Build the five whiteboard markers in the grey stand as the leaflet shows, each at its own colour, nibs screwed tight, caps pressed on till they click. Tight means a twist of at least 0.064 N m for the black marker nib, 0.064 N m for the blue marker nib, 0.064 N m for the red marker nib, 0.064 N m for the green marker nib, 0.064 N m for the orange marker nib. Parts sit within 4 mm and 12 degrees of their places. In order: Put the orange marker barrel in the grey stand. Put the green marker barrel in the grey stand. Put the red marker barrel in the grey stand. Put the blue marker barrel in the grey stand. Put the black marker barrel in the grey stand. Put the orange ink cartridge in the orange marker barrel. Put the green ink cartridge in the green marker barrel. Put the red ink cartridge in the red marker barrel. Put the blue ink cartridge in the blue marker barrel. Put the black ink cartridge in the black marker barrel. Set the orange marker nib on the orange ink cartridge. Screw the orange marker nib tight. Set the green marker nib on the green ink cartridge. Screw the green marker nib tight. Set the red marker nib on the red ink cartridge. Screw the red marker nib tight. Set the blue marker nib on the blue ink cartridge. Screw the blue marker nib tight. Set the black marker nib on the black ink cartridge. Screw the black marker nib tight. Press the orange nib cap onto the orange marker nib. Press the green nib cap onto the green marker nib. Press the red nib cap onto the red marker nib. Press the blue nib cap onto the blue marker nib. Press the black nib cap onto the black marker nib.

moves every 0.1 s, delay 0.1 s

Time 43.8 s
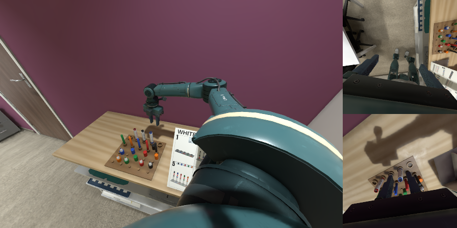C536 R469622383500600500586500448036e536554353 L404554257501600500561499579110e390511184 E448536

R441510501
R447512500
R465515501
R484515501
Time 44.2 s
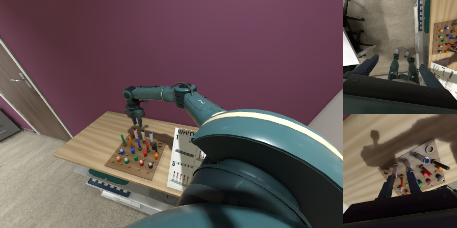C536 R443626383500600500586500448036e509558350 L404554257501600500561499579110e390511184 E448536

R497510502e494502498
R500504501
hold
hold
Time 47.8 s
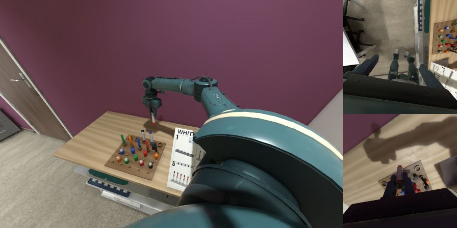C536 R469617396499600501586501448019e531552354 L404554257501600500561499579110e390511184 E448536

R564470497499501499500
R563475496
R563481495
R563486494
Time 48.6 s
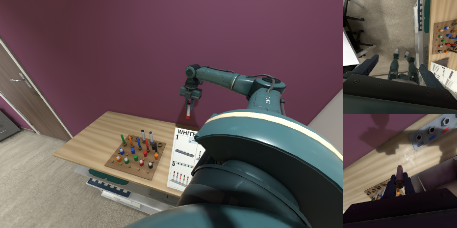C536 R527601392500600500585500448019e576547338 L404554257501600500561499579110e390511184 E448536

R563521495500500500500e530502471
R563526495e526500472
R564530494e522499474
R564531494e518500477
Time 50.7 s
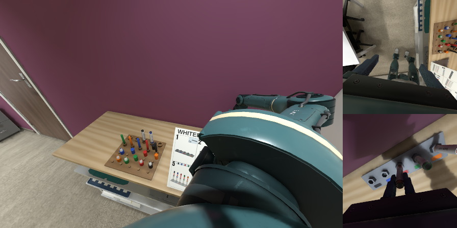C536 R595636386500600500585500448019e595551317 L404554257501600500561499579110e390511184 E448536

R499511500
R500509500
R500505500
hold
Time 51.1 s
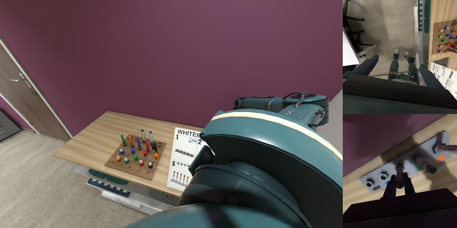C536 R595641386500600500586500448019e594552318 L404554257501600500561499579110e390511184 E448536

hold
R500502500500500500517
hold
hold
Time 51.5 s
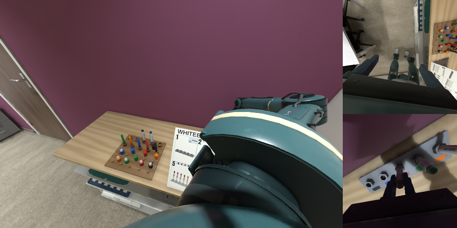C536 R595641386500600500586500448024e594552319 L404554257501600500561499579110e390511184 E448536

R500500500
R500498499
R500491499
R500481500
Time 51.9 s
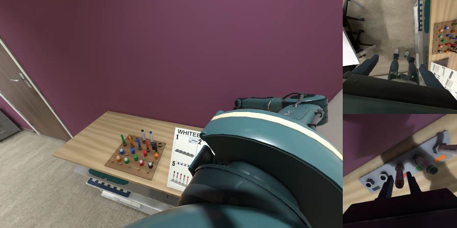C536 R595641386500600500586500448036e594552318 L404554257501600500561499579110e390511184 E448536

R499465500
R496451499
R485446499e508491487
R472450499e504492492 Le500500499
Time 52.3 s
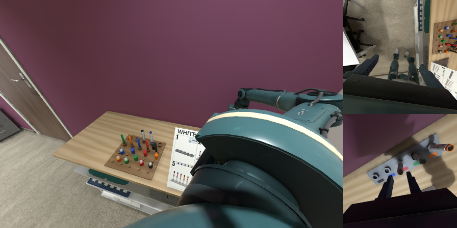C536 R594624386500600500585500448036e597548314 L404554257501600500561499579110e390511184 E448536

R456466499e500492499
R444483498e496495507
R437496499e492501515
R436504498
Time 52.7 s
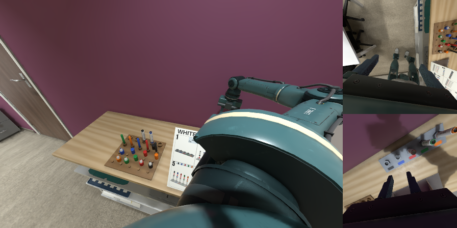C536 R574611385501600501585500448036e597545313 L404554257501600500561499579110e390511184 E448536

R436508498
R437508497
R437508497
R437508497
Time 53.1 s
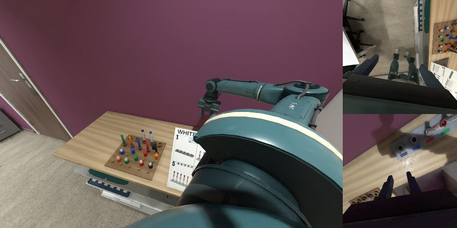C536 R549614384501600500585500448036e591546323 L404554257501600500561499579110e390511184 E448536

R437507497
R437507497
R438508496
R438508495
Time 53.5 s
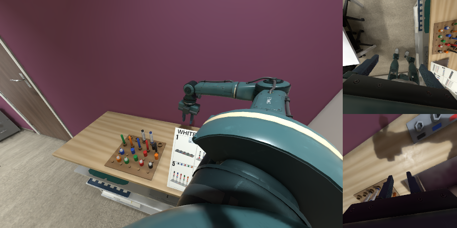C536 R522618382500600500585500448036e579547336 L404554257501600500561499579110e390511184 E448536

R438507494
R437507493
R438508492e452505521
R439509492e451503517
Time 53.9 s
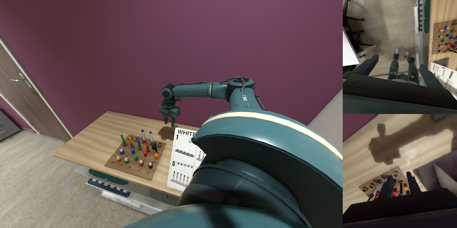C536 R491622379500600500585500448036e561550347 L404554257501600500561499579110e390511184 E448536

R441510492500500501500
R448513492
R466516495
R485516498
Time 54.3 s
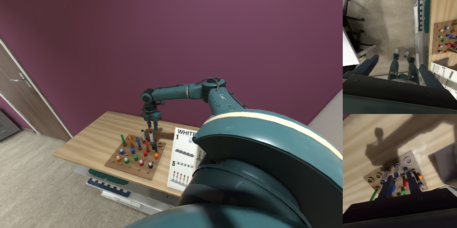C536 R468627376500600500585500448036e539553353 L404554257501600500561499579110e390511184 E448536

R496510500
hold
hold
hold
hold
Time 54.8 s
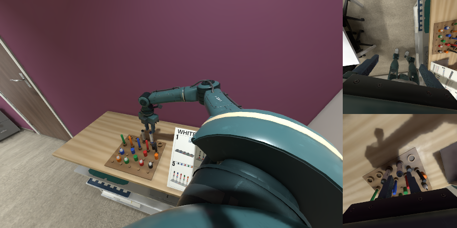C536 R466630376500600500585500448036e535555353 L404554257501600500561499579110e390511184 E448536

R500506501
R500513501
R500520501
R500524500
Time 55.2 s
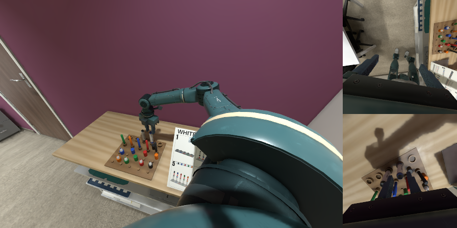C536 R466634376500600500585500448036e534556353 L404554257501600500561499579110e390511184 E448536

R500521500
R501515500
R500508500
hold
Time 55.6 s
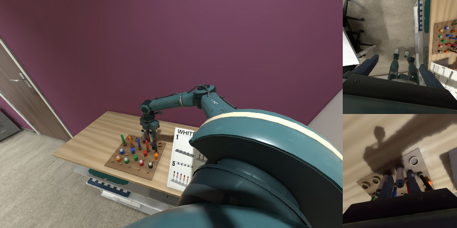C536 R466642376500600500585500448036e532559353 L404554257501600500561499579110e390511184 E448536

hold
R500499500500500500479
hold
hold
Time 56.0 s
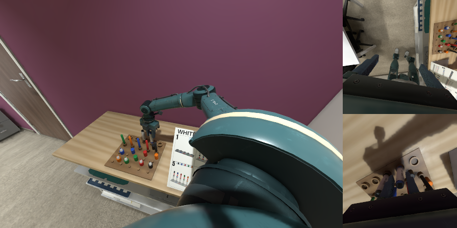C536 R466642376500600500585500448031e532560353 L404554257501600500561499579110e390511184 E448536

hold
hold
hold
R500500500500500500495
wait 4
R500492500500500500504
R503483500
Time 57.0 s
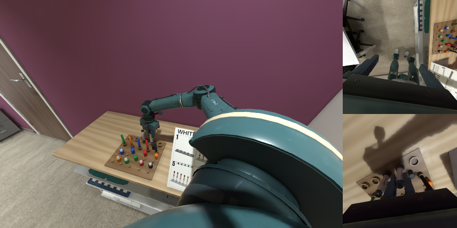C536 R466642376500600500585500448019e532560353 L404554257501600500561499579110e390511184 E448536

R515471502
R529462504e534481498
R545456506e546480494
R556454506e554483488
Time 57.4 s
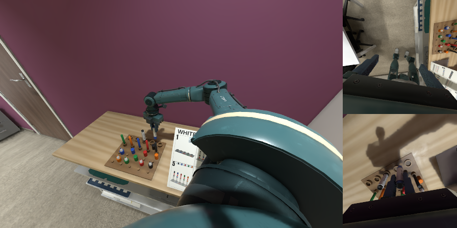C536 R474628377499600501585501448019e541555352 L405554257501600500561499579110e390511184 E448536

R561453507e555485484
R561454507
R561460507
R562467508
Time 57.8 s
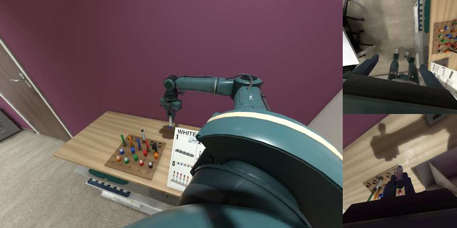C536 R500608380499600501585501448019e564548345 L404554257501600500561499579110e390511184 E448536

R562478508
R561490508
R561504508
R561515508
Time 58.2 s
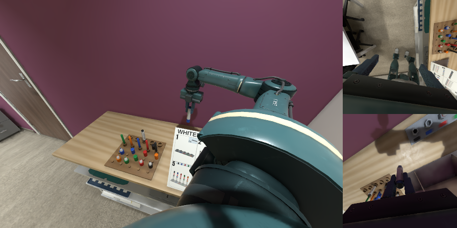C536 R527600384500600500585501448019e581547334 L404554257501600500561499579110e390511184 E448536

R561527508
R561536508e517503479 Le500500501
R561541508
R560542508
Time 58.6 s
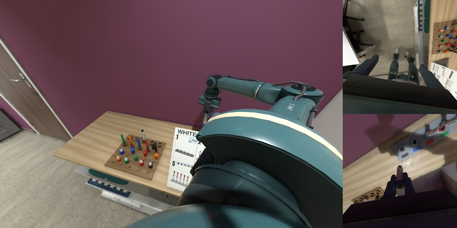C536 R553613387500600500585500448019e590548324 L404554257501600500561499579110e390511184 E448536

R558540507
R551534507
R534526505
R515518502
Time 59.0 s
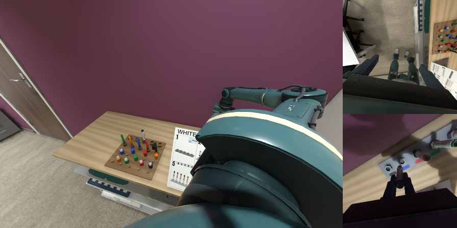C536 R577629390500600499585500448019e592548321 L404554257501600500561499579110e390511184 E448536

R503510501
hold
hold
hold
R500500499
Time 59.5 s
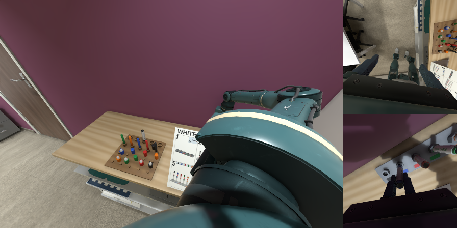C536 R579633391500600500586500448019e591549323 L404554257501600500561499579110e390511184 E448536

hold
R500500500
hold
R500501500
R500504501
R500508501501501500500
R500511501
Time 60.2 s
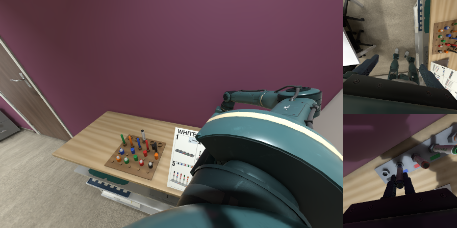C536 R579634391500600500585500448019e591549323 L404554257501600500561499579110e390511184 E448536

R500512500
R500513500
R500513500
hold
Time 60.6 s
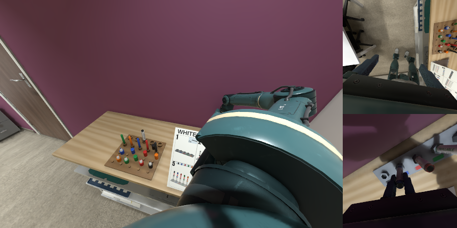C536 R579639391500600500585500447019e590549325 L404554257501600500561499579110e390511184 E448536

R500502500
hold
hold
R500501500499500500517
hold
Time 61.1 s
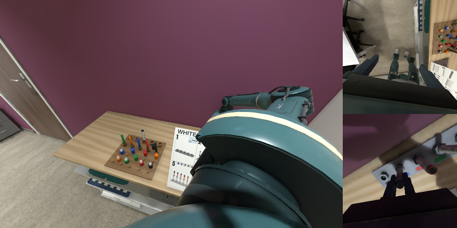C536 R579641391500600500585500447019e589550326 L404554257501600500561499579110e390511184 E448536

R500501500500500500500
hold
hold
hold
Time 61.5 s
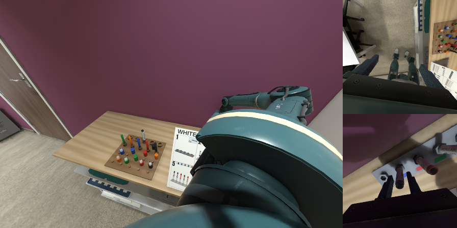C536 R579641391500600500585500447036e589550326 L404554257501600500561499579110e390511184 E448536

R501496500
R501488500e505502494
R499474499e509500489
R498458500e511497486
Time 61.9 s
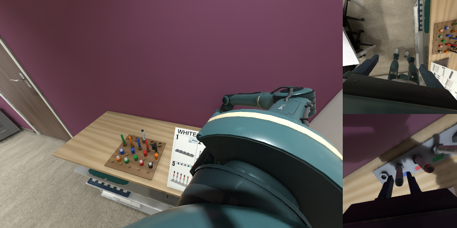C536 R579639391500600500585500447036e590550324 L404554257501600500561499579110e390511184 E448536

R492449499e510495487
R481447498e507495491
R466457497
R451473496499500500500
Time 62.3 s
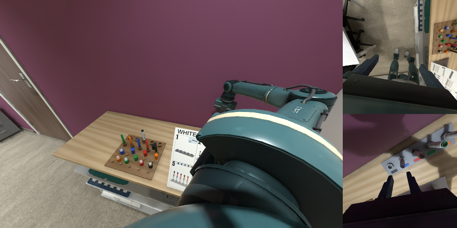C536 R573616390500600501585500447036e594548319 L404554257501600500561499579110e390511184 E448536

R441489495
R437501495
R437507495
R438508495
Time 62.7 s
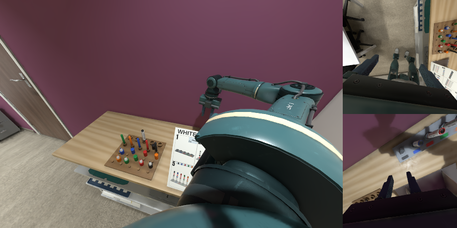C536 R551612388500600500585500447036e590547324 L404554257501600500561499579110e390511184 E448536

R439508494
R438507494
R438507495
R438508495
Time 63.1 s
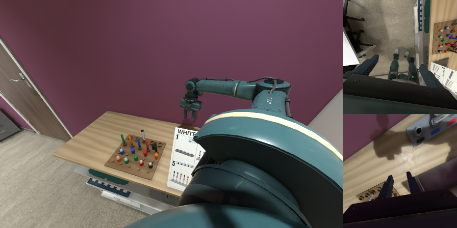C536 R521615386500600500585500447036e579547336 L404554257501600500561499579110e390511184 E448536

R439508495
R439507495e457502524
R439507495e454500521
R438507495
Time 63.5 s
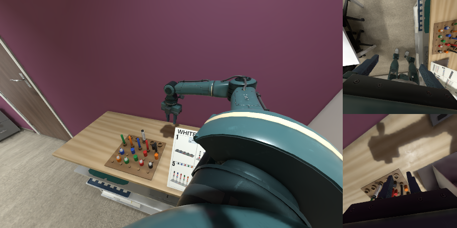C536 R494619383500600500585500447036e562549347 L404554257501600500561499579110e390511184 E448536

R439508495
R439509495
R441510495
R444512495
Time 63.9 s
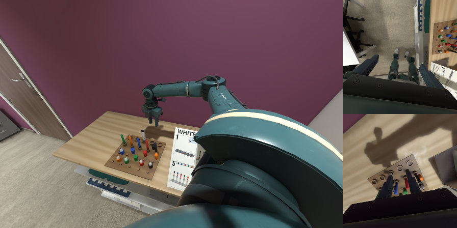C536 R468623381500600500585500447036e539551353 L404554257501600500561499579110e390511184 E448536

R457515496
R477517498
R492513500
R499506501
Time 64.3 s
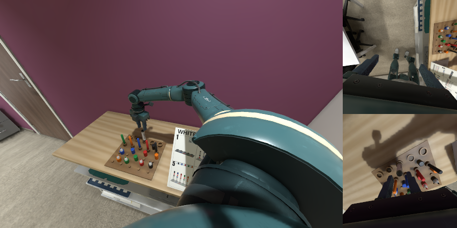C536 R453629379500600500585500447036e521555353 L405554257501600500561499579110e390511184 E448536

hold
hold
hold
hold
R500506500
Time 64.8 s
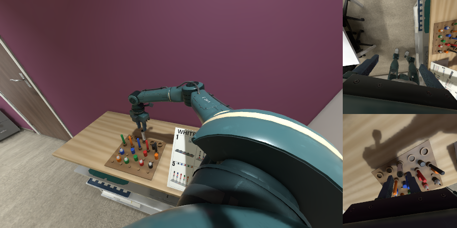C536 R452630380500600500585500447036e520556353 L404554257501600500561499579110e390511184 E448536

R500513499
R500520499e494505499
R500524500
R501521501
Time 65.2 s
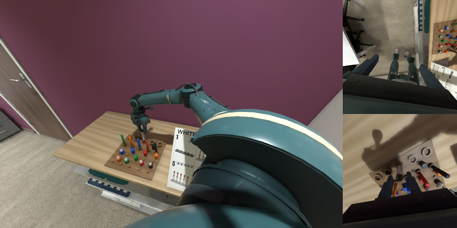C536 R452637379500600500585500447036e519558352 L404554257501600500561499579110e390511184 E448536

R501516500
R500507500
R500502500
hold
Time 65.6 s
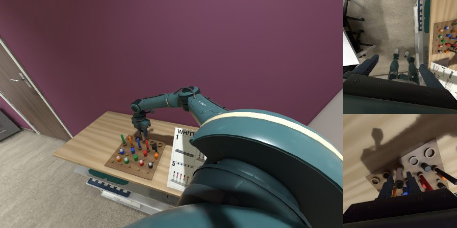C536 R452642379500600500585500447036e517561352 L404554257501600500561499579110e390511184 E448536

R500500500500500500479
hold
hold
hold
hold
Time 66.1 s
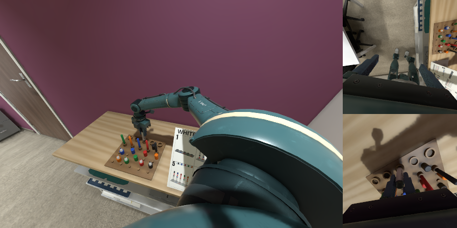C536 R452642379500600500585500447021e517561352 L404554257501600500561499579110e390511184 E448536

hold
R500500500500500500495
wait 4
R500492500500500500504
R502483500
R512471501
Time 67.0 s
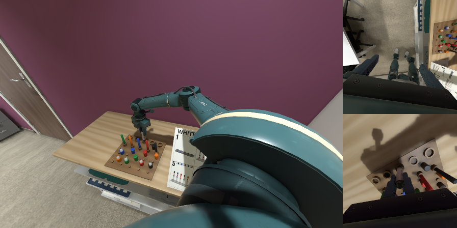C536 R452640379500600500585500447019e518560352 L404554257501600500561499579110e390511184 E448536

R525462501
R542457503
R555456505
R560454507
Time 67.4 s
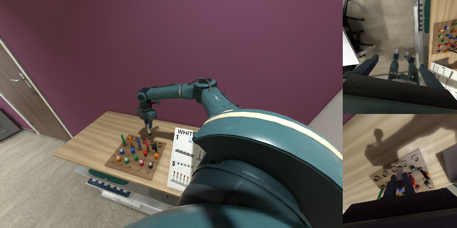C536 R463626380500600501585501447019e532553354 L404554257501600500561499579110e390511184 E448536

R560454508
R560458508499500499500
R561465508
R561477509
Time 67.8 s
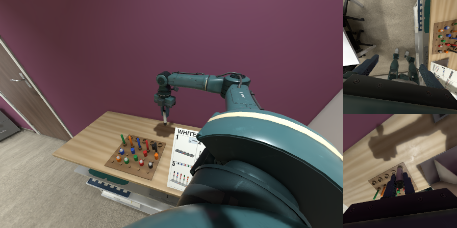C536 R489607384499600501585501447019e556548349 L404554257501600500561499579110e390511184 E448536

R560489510
R560503510
R560515509
R560527509e529504478
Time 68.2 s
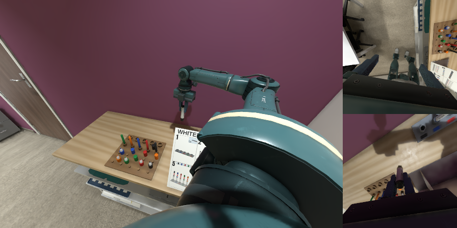C536 R518602388500600500585500447019e573547340 L404554257501600500561499579110e390511184 E448536

R560536510e524505479 Le500502500
R559541510e518503483
R558543510501501500500e513500486
R557541509e508501490
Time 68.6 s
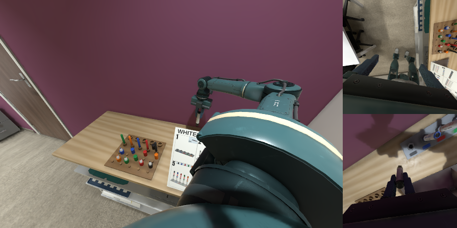C536 R544617392500600499585500447019e583548331 L404553257501600500561499579110e390511184 E448536

R550534508
R532525505
R514518502
R503510501
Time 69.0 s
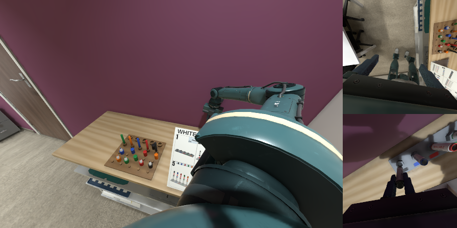C536 R561630395500600500585500447019e586548329 L404553257501600500561499579110e390511184 E448536

hold
hold
hold
hold
R500503500
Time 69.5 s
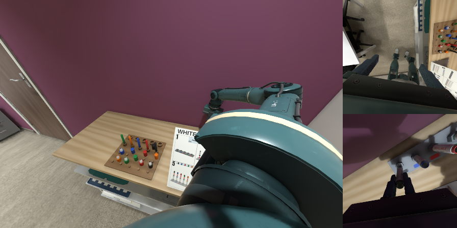C536 R562633395500600500585500447019e585548330 L404553257501600500561499579110e390511184 E448536

R500507501
R500508501500499500500
R500508500
R500509500
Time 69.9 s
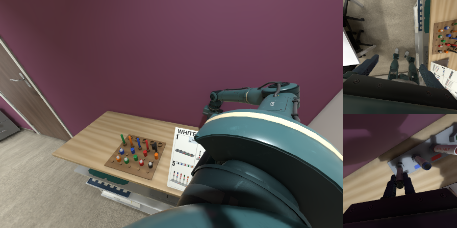C536 R562636395500600500585500447019e584549331 L404553257501600500561499579110e390511184 E448536

R500511500
R500511500
R500509500
R500505500
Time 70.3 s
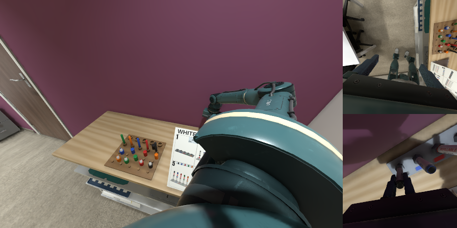C536 R562640395500600500585500448019e583549332 L404553257501600500561499579110e390511184 E448536

hold
hold
hold
R500501500500500500517
hold
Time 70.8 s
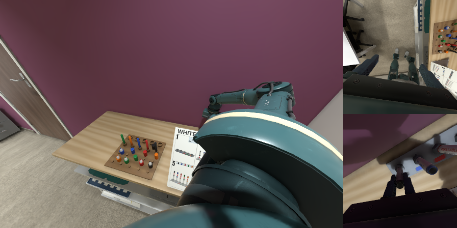C536 R562641395500600500585500448019e582549333 L404553257501600500561499579110e390511184 E448536

hold
hold
R500495500
R500487500
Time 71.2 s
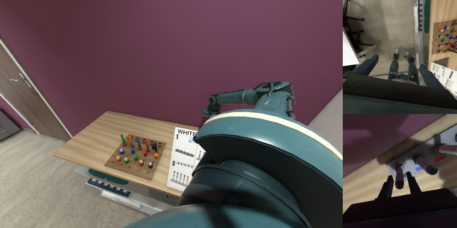C536 R562641395500600500585500448036e582549333 L404553257501600500561499579110e390511184 E448536

R499473500
R499457499
R492448497
R479447495e506500492
